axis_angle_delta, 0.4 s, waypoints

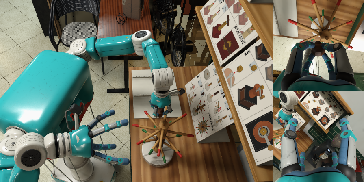R 422 -203 1489, 78 58 -24, 58 -81 -8, 126, tips 0 -73 123, 72 0 123, 0 72 123, -72 0 123. L 495 93 1212, 7 -1 -100, 96 -27 7, 30, tips 0 20 123, 22 0 123, 0 -23 122, -21 0 122. Base. Camera 543 -460 2054, -17 59 -79, 95 31 2

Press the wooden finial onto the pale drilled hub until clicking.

right position: 0.0 0.0 0.0; rotation: 0.54 -0.83 0.10 0.1
left position: 1.3 -3.1 1.7; rotation: 0.22 0.95 -0.24 4.4; gripper: 1.5; thumb: 0.0 -1.7 -0.8; index: -2.4 0.0 -1.2; middle: 0.0 2.3 -1.1; ring: 2.3 0.0 -1.2
base: 0.0 0.0 0.0
